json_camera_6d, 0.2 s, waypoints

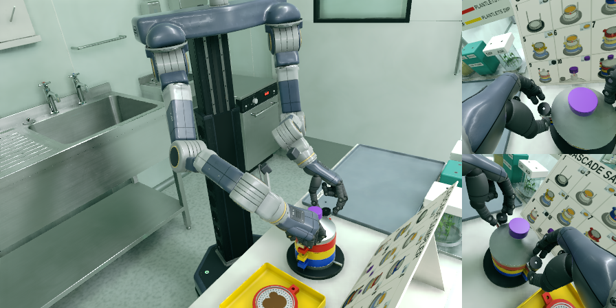R 183 212 900, 14 69 71, 98 -3 -17, 32, tips 15 23 125, 24 70 126, 6 70 125, -10 40 66, -21 39 59. L 269 152 993, 2 98 18, -96 -3 28, 32, tips 15 -23 124, 24 -70 125, 6 -71 125, -10 -40 66, -22 -39 60. Base. Camera 1536, -11 -88 -46
{"right": {"position": [0.183, 0.212, 0.900], "rotation": [0.099, -0.723, 0.684, 0.985, -0.027, -0.171], "gripper": 0.032, "thumb": [0.015, 0.023, 0.125], "index": [0.024, 0.070, 0.126], "middle": [0.006, 0.070, 0.125], "ring": [-0.010, 0.040, 0.066], "little": [-0.021, 0.039, 0.059]}, "left": {"position": [0.269, 0.152, 0.993], "rotation": [-0.279, 0.178, -0.944, -0.960, -0.029, 0.278], "gripper": 0.032, "thumb": [0.015, -0.023, 0.124], "index": [0.024, -0.070, 0.125], "middle": [0.006, -0.071, 0.125], "ring": [-0.010, -0.040, 0.066], "little": [-0.022, -0.039, 0.060]}, "base": [0.000, 0.000, 0.000]}

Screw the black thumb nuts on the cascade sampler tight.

{"right": {"position": [0.183, 0.212, 0.900], "rotation": [0.099, -0.723, 0.684, 0.985, -0.026, -0.171], "gripper": 0.032, "thumb": [0.015, 0.023, 0.125], "index": [0.024, 0.071, 0.126], "middle": [0.006, 0.070, 0.125], "ring": [-0.010, 0.040, 0.065], "little": [-0.021, 0.039, 0.059]}, "left": {"position": [0.266, 0.154, 0.989], "rotation": [-0.174, 0.179, -0.968, -0.983, 0.025, 0.181], "gripper": 0.032, "thumb": [0.015, -0.023, 0.124], "index": [0.024, -0.070, 0.125], "middle": [0.006, -0.071, 0.125], "ring": [-0.010, -0.040, 0.066], "little": [-0.021, -0.039, 0.060]}, "base": [0.000, 0.000, 0.000]}
